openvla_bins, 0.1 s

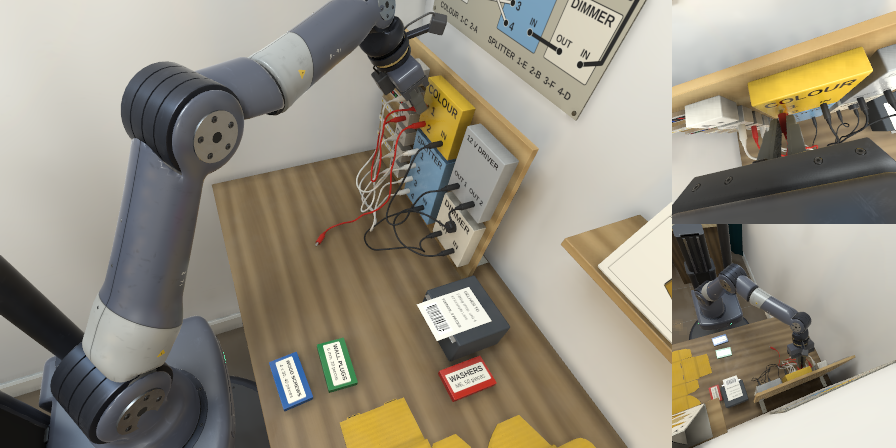R 157 -231 742, 50 41 76, 34 71 -61, 11. Base. Camera 719, 2 -65 -76

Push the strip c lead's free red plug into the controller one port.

130 128 129 128 128 128 0 128 128 128
